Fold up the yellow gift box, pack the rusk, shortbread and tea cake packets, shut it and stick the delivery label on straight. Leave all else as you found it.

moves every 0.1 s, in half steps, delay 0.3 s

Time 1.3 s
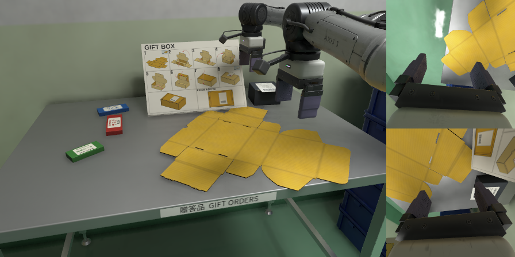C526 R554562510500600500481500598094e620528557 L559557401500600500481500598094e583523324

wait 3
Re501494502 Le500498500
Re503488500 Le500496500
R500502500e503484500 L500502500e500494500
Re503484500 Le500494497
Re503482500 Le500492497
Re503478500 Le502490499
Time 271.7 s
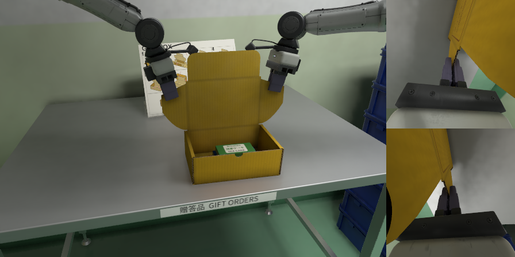C526 R562565454477597488488509599002e642501420 L487565442525597497525491404002e409472436

R499498474503552497500 L509500477504450505500
R496500474503554497500 L510500478504448505500
R494498481505554496500 L511500482503448503500
R493498480503554497500 L512500484503448503500e510530465
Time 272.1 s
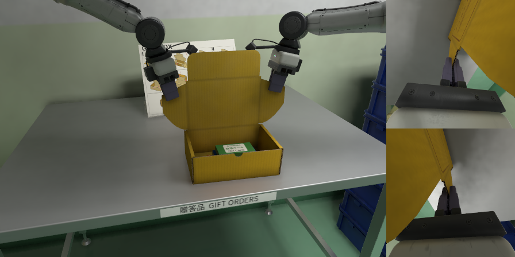C526 R562565453477597491498508600002e642502416 L487564441524597500534492406002e409475432

R491500481503554497500 L515500487501448504500
R490500482503554497500 L516500488500448503500
R488500484503554497500 L516500488500448503500
R486500483502554499500 L518500487501450502500
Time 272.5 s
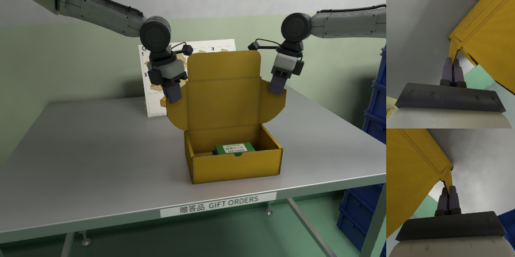C526 R561564448479598504540505591002e640505404 L490564436518598512570496429002e409482422

R486500483506552500500 L519502486507450502500
R486502481510552502500 L521504484511450501500e527538464
R486504478511552504500 L522506483514452501500e531538462
R483506478512552505500 L521506484516452500500e534538460
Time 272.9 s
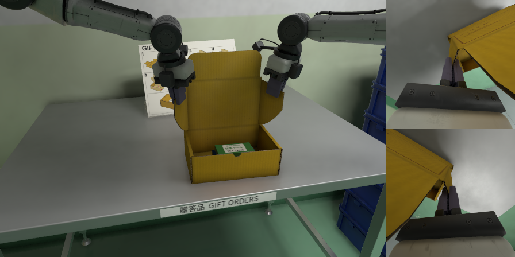C526 R559564444484598513572502569002e633508392 L493564434510598518592498460002e413489416

R483506478515550505500 L521508484517452498500
R483508478515548505500 L521510484517452498500
R483510478518548508500 L520512483521454497500
R486512478522544510500 L518514481527460498500
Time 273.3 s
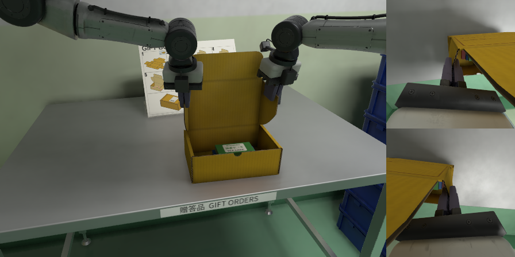C526 R556565441489596525591500542002e624509377 L497565431502596528600501490002e419497407

R495520470532528512500 L513522473535478501500e534524454
R504528468542510509500 L507530468545494506500e530518458
R508532464546498505500 L504534465546504510500e529516464
R508534467545494503500e496476459 L501536465545508512500e532516467
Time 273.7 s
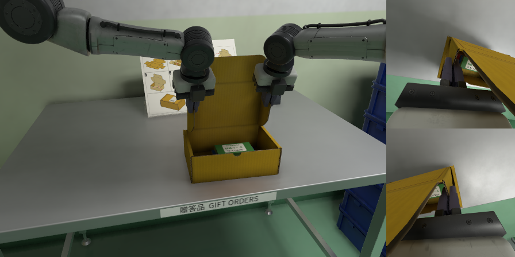C526 R553567436496591540600501507002e613507362 L501567428492591540597498525002e428504397

R509536471544492502500e509492489 L499536472543508513500e537518473
R507538475543490500500e524510524 L497538476542508514500
R509542479545490500500e522522547 L499540480544508514500
R508548482548492501500e506532561 L497544481547508517500
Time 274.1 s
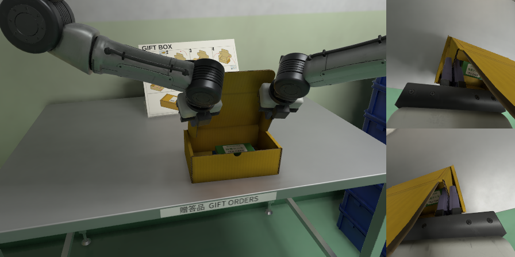C526 R554572430495575566600506501002e611501350 L503573422487574565596493528002e434508389

R505534488534492500500e497524545 L498530486532506512500
R502504499499494496500 L497500497500504506500
R499478508472498492500 L497476508472502498500
R498470513462498493500 L496466514463502497500
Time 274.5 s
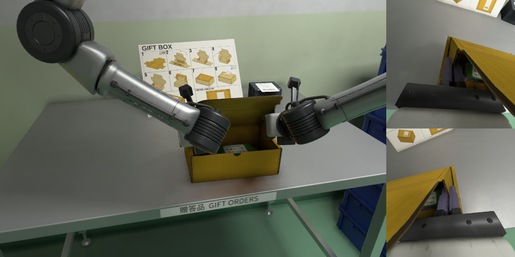C526 R555582424489544589599504511002e614505358 L502582416486544589598496518002e445512385

R499470514462498493500 L497466515463502497500
R499470517462498493500 L496468517465502496500
R499476514471498494500 L497474515470502497500
R499488508486498499500 L499486508485500497500
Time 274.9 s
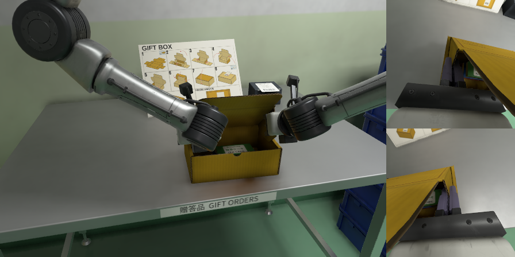C526 R555579425488553584599500513002e615502353 L502579417487553584599499516002e439510386

hold
L500500497
hold
R498500501500500500540 L500500500498500501540
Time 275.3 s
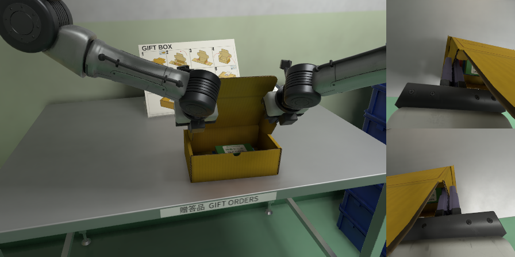C526 R555574428490569571599500515002e613500349 L501574420489569571599500515002e432507388

R500498500500500500540 L500500500500500500540
R500498500500500500540 L500500500499500498540
R498500501498500501540 L500500500500500500540
R498500501500500503540 L500500500500500500540
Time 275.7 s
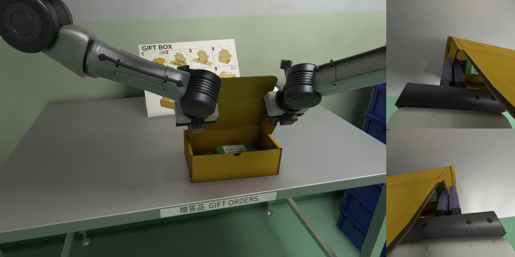C526 R555574428490569571599499515002e613500349 L501574420489569571599500515002e432507388

R498498501501500502540 L500500500500500500540
R500498500500500500540 L499500498500500500540
R500500500500500500538 L500500500500500500540
L500500500500500500540
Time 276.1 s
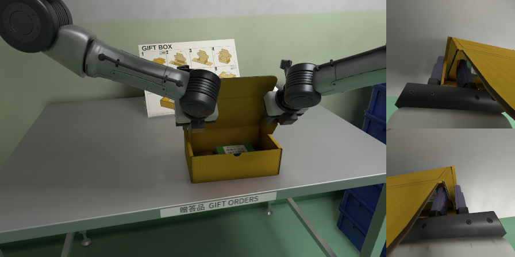C526 R555574428489569571599500515023e613500349 L501574420490569571599500515034e432507388

L500500500500500500537
L500500500
hold
hold
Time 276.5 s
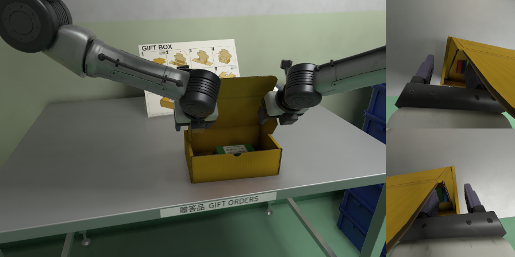C526 R555574428489569571599500515059e613500349 L501574420490569571599500515070e432507388

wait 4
R499498498
R504484486500498497500 L501486489498502501500e497498503
R511456461501492489500 L504458465498506504500e488492492
R518442447502484477500 L505446454499514508500e480488489
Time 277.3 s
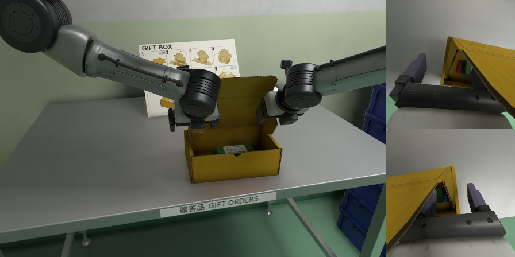C526 R555574428489569571599500515066e613500349 L501574420490569571599500515094e432507388

R518452460501472470500 L500458463499528511500
R520468483498464464500 L491474484501538513500
R524474495498460462500 L486486493501544513500
R526476491498460462500 L485492492499546511500
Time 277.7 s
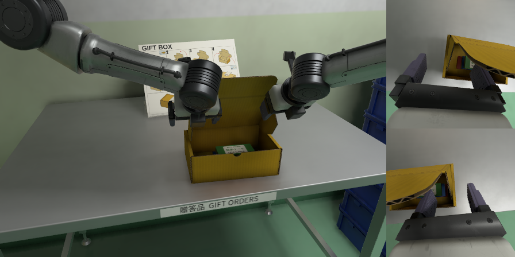C526 R557567421491570571598492521066e617495344 L502567414491570571599503510094e430505387

R527476492497460463500 L481494493498546513500e455468531
R524476497497460463500 L478494496499546514500e458466534
R518474503495460464500 L479496494501546513500e460466530
R509472508495458464500 L482498494502546511500e463468527
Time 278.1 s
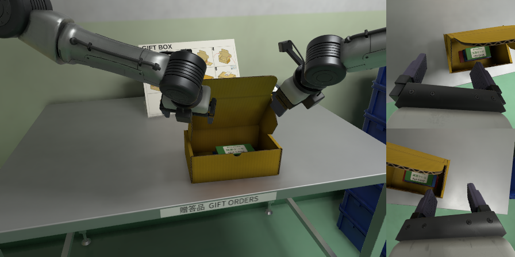C526 R562561418490573567583468546066e628492346 L500563411507570571597512480094e422500390

R504470517494456466500 L485500497507544508500
R502468527492456467500 L487502503513544502500
R502468533492458467500 L488504508517544501500
R497466540491458468500 L488504513520544501500
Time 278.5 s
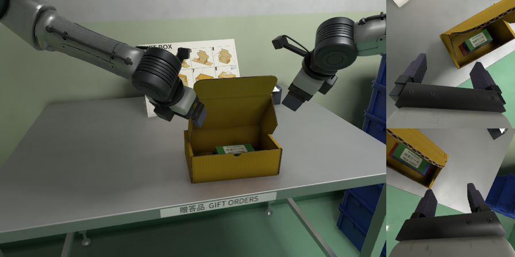C526 R566555418491578562555452568066e638492353 L495563410523571566584521449094e413493397

R494462548491460471500 L489506515520542499500e482476529
R483458557489464475500 L487510519520542499500e486478533
R467456563486468478500 L489510520520544499500
R444464554483476483500 L489512520520544501500
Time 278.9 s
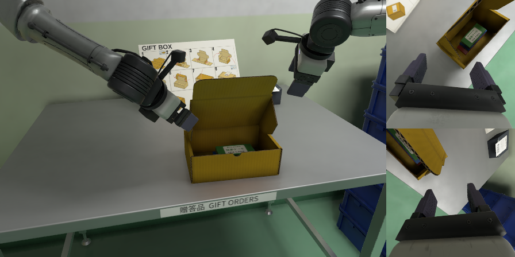C526 R566548424492584554519448583066e642495364 L493563411543564564563529428094e408488401

R419480528485486492500 L490512519520544501500
R403496502489496496500 L493512517520542499500
R403504489493500498500 L496512511520542499500e497490521
R410508485494500500500 L510516515516536500500e509504519
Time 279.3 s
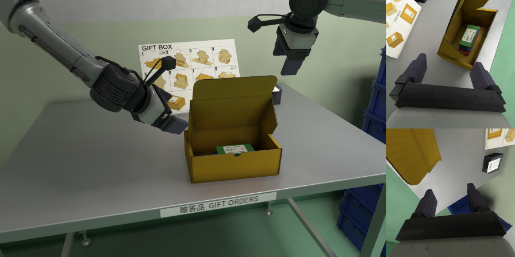C526 R560540436495590544491455589066e635505380 L491565415562555556538540417094e405483407

R422514480 L535528522508520501500
R442516482 L548528527
R471508488 L533516514500502500500
R490502495
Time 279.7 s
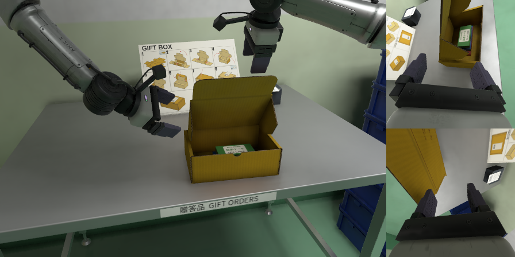C526 R540540436495592538488462592066e614514382 L490568418577548542514552416094e405482412

L497500500500500500500
L500500500
hold
hold
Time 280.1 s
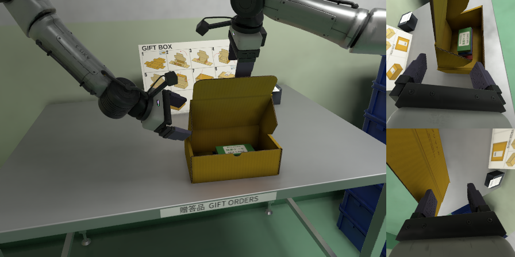C526 R532542433495592538488462592066e607515382 L496572422578548540511553416094e410486415

R493500498497500500500 L512508505
R483500496 L525514510497498500500
R480500496497498500500 L533518514
R482500494497498500500 L529516512497498500500
R489500496 L519510507
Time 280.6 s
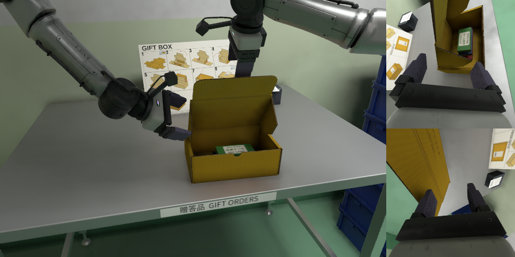C526 R531542433495593537488463592066e606515382 L497573422578547540511553416094e411487415

hold
hold
hold
L500500500500500500478
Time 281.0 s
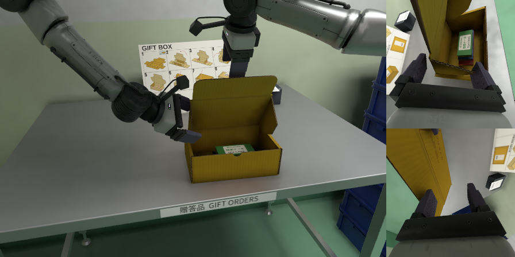C526 R528542432495593535487464592066e603515382 L503576424578548540512551415094e415491416

hold
hold
hold
hold
hold
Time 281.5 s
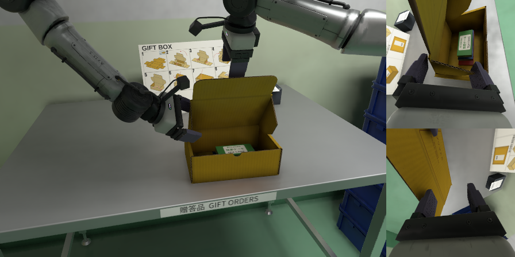C526 R528542432495593535487464592066e603515382 L503576424578548540512551415088e415491416

R499510490493500498500
R496528474482500497500
R495544464473500497500
R500554466470500497500
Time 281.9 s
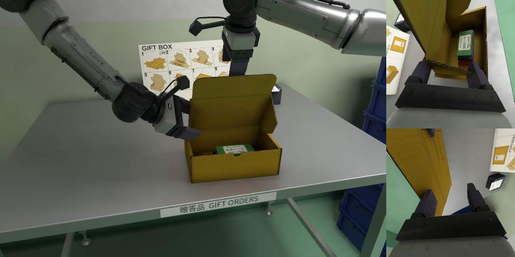C526 R528542432495593535487464592066e603515382 L503576424578548540512551415075e415491416

R502562472473500497500
R503568479479500497500
R501568489485500497500
R499568498487500498500
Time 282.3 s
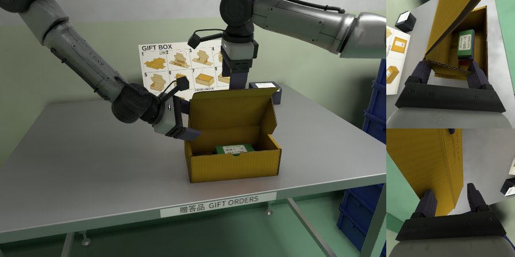C526 R528549426497598520486480597066e601515380 L503576424578548541512552416075e415491416

R498562513485500497500
R497556527482500497500
R497540530483500499500
R497522518
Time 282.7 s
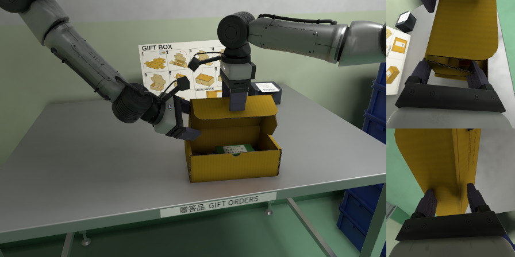C526 R528563424499600506486494599066e599515381 L503576424578548541512553416075e415491416

hold
hold
hold
L500500500500500500519
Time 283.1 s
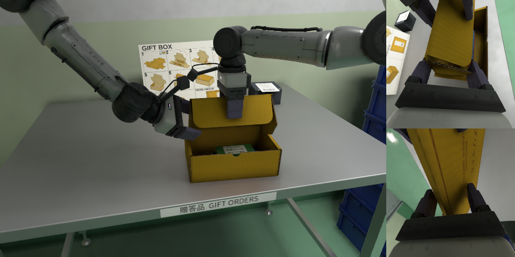C526 R527571428501600495486505599066e595517386 L503576424578548540512552415075e415491416

hold
hold
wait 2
R501500502
L485490495
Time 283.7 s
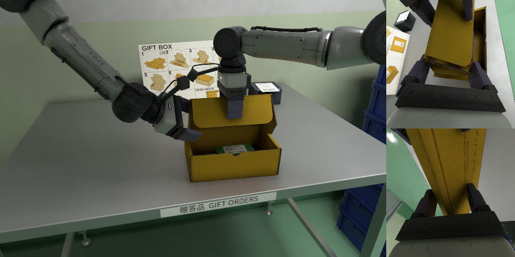C526 R527571428500600495486505599066e595517387 L503576424578548540512552415087e415491416

L460476482
R500506497507500499500 L448474474497498503500
R501514489520500501500 L458486479492496507500
R503522482530500503500 L471496485488494510500
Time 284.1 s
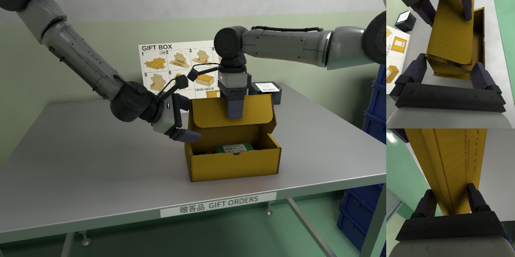C526 R527571428500600495486505599066e596517386 L501574423578548540512552415094e414490416

R504524480532500507500 L475500487488494513500
R504526483532500507500 L475500487488494513500
R503526485532500504500 L475502487489494512500
R504528486532498504500 L474502488488492510500
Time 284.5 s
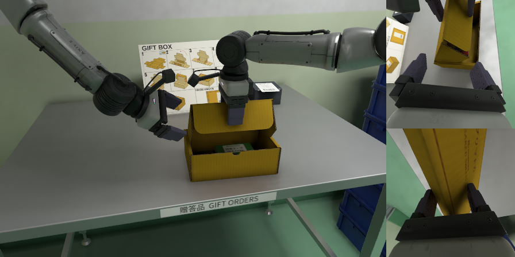C526 R527573426500600507486493599066e598516383 L493572420575553540512548413094e407484412

R502528487534498505500 L473500487486492512500
R502530487532500504500 L474500488488494513500e487484501
R502530490532500504500 L474500488489494512500
R501524489517498504500 L479502491491496508500
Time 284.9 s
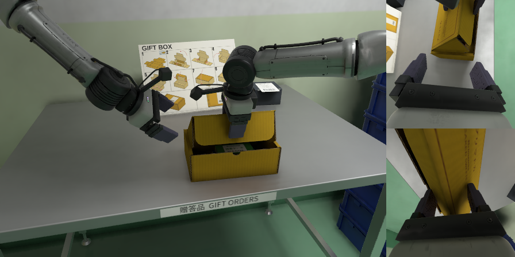C526 R528579422495594533487467593066e603514378 L487572416567564538513540409094e404481409

R503516485492498499500 L490500495495498504500
R503510485472500495500
R504508486465500493500
R502508487464500495500
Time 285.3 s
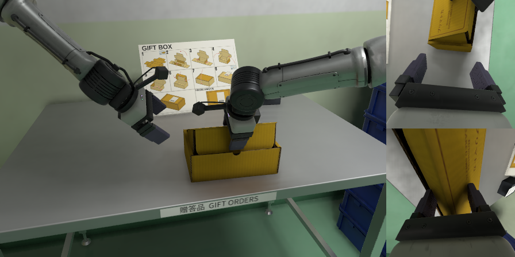C526 R528584420493587549488451586067e604514374 L483572414561571535513535407094e401478409

R502510490464500495500
R501514492464500495500
R500516494464500495500
R500518494464500495500
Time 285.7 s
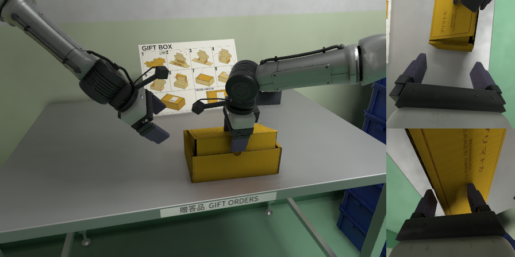C526 R529586417496596526487474596066e602514376 L482572414560572535513535407094e401478409

R500518497465500493500
R500514500472500495500
R500508500
hold
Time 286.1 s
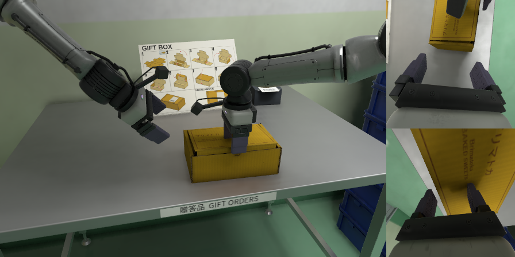C526 R529589416500600501486499599066e599516380 L483572414560572535513535407094e401478409

hold
hold
R514462507515500503464 L497496500
R529428518532502504500 L496492498
R546432544541502504500 L497490497
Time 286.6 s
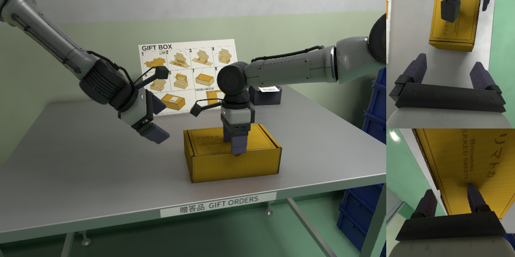C526 R529590416501600492486508599066e596516383 L483572414560572535513535407094e401478409

R553460576541502504500 L497490500
R554478602538502504500 L497488503
R549486606532502504500 L497488500
R545490609530502503500 L496488498
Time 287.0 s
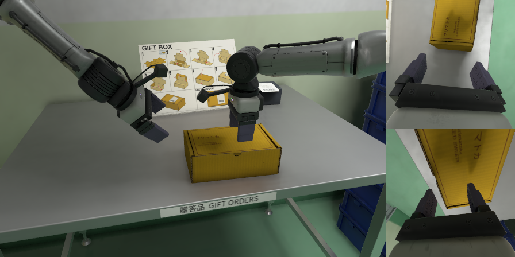C526 R533581418500600506487494599066e605515379 L482571414560572535513534407094e400477408

R542492609528502502500 L496490501
R541492608527502503500 L497490500
R542492606527502503500 L496488498
R543490608527502503500 L496488498
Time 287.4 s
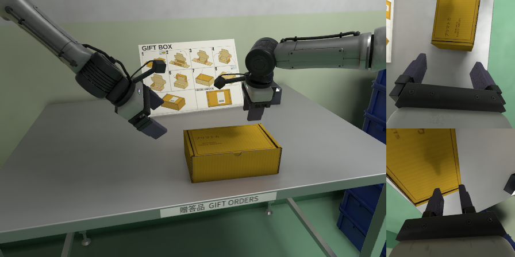C526 R544577439497595531488469594035e615514386 L481568414560572535513535407094e399475408

R545488607528502502500 L497490500
R546486605530502503500 L498490501
R548486604530500503500 L497488500
R548486604531500502500 L497488500
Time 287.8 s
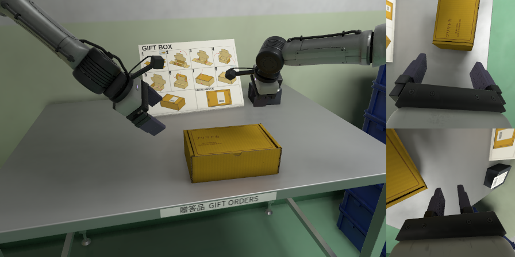C526 R554575464496586551491449585030e620514395 L480566414560572535513535407094e397473407

R548484604532502504500 L497490500
R548484601532502504500
R549484603532502504500
R548484604532502504500 L504504502
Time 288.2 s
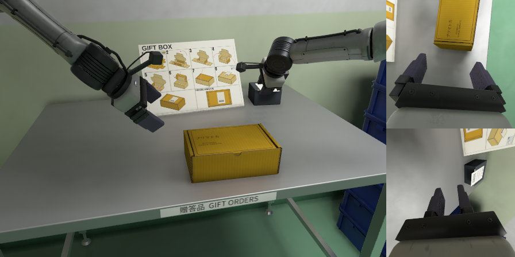C526 R563572484495575566492434574030e624512403 L480564414560572535513535407094e396471407

R547482603532502504500e483500539 L506508500
R548482601532502504500e473502539 L506510500
R546484595530502503500e461506534 L504510502
R527492559e466506519
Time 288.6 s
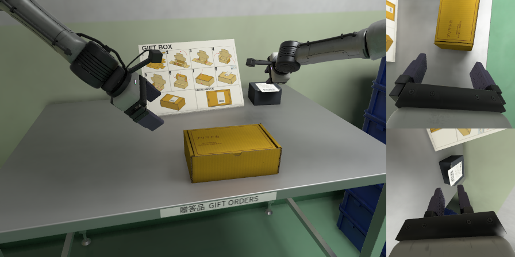C526 R574569508494555584495416555030e623512410 L480563414560572535513535407094e396471407

R509498519506500500500e484504506 L500502500
hold
hold
L500502500
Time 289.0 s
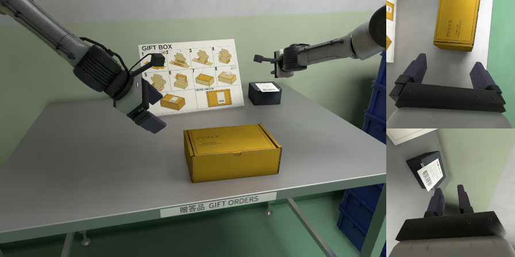C526 R583565527494538592498407538030e617513417 L481565414560572535513535407094e397472407

R500508500e500510500 L500510500e502510506
R500524500e500524500 L500524500e501524507
R500542500e497538500 L501540502e501540502
R500552500e491544502 L500552500e504548499
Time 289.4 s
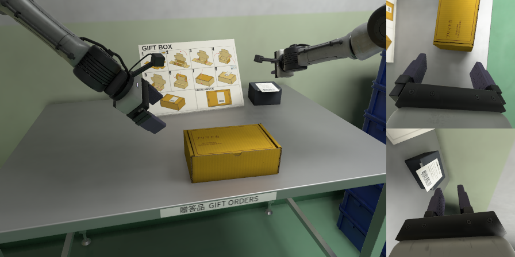C526 R583566527494537593497407537030e617513417 L481565414560572535513535407094e397473407

R500552500e493544501 L499550498e503548500
R500544500e497544500 L500544500e500542500
R500542500e500542500 L498542501e499542498
R500542500e500542500 L500542500e500542500
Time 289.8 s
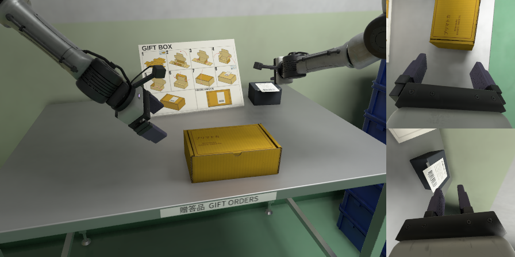C526 R583572527494537593498407537030e616520417 L481571414560572535513535407094e398480408

R500536500e506542500 L499536498e497538500
R500522500e513534499 L500524500e494528500
hold
R500502500
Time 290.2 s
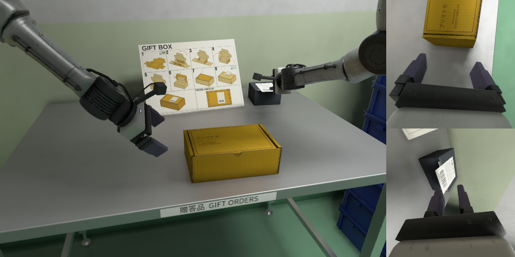C526 R583583527494537593497407537030e615529417 L481582414560572535513535407094e398489408

hold
hold
hold
R503512519500502500500
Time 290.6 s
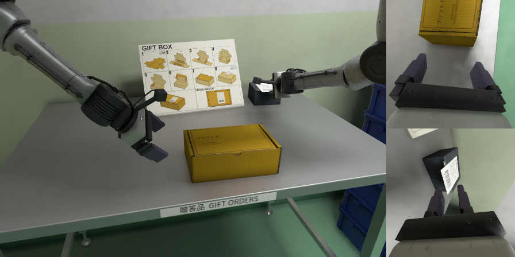C526 R583586527494537593498407537030e617533417 L481585414560572535513535407094e397492408

R503522534
R501522544
R500518540
R500512537
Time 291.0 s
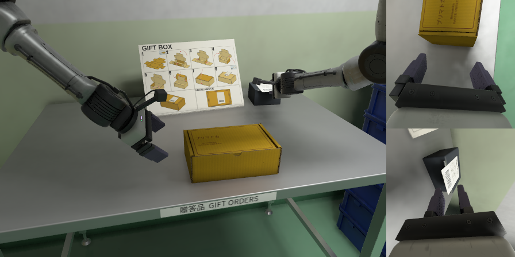C526 R583587528494537593498407537030e616533418 L481585414560572535513534407094e398493408

R499508533
R499504520
hold
hold
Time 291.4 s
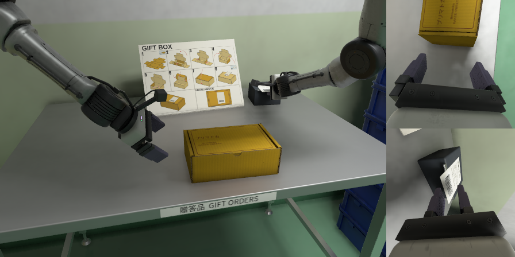C526 R584590536495537593498407537030e609532427 L481585414560572535513535407094e398493408

hold
R501500502500502500470
R500500500
R500500500500500500500
